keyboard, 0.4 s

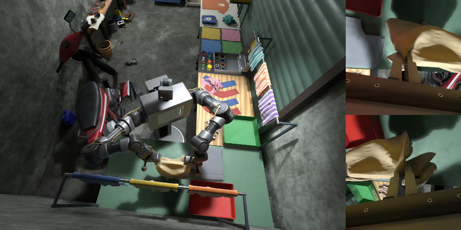R -78 1135 253, 37 92 -10, -92 38 7, 8. L 126 1133 233, -22 97 -5, -97 -21 10, 7. Base. Camera 2278, 2 88 48, 100 -2 0

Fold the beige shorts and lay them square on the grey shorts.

R> d66 r8 s5 k6 x4 L> d68 r8 s3 k6
